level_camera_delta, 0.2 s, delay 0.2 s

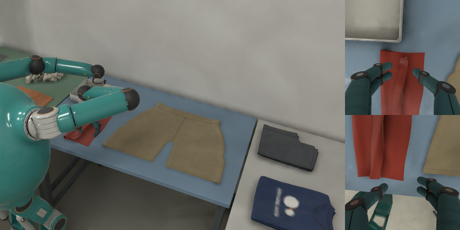R -317 1210 1425, 1 100 0, 98 -1 -18, 61, tips 0 -40 145, 12 39 147, -12 38 146. L -303 1213 1659, -3 99 12, 94 7 -34, 42, tips 0 30 145, 12 -29 146, -12 -29 147. Base. Camera 2093, 5 60 80, 100 -9 0

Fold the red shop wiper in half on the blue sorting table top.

R500500500500500500499t500500500i500500500m500500500 L500500500t500500500i500500500m500500500 B507486500
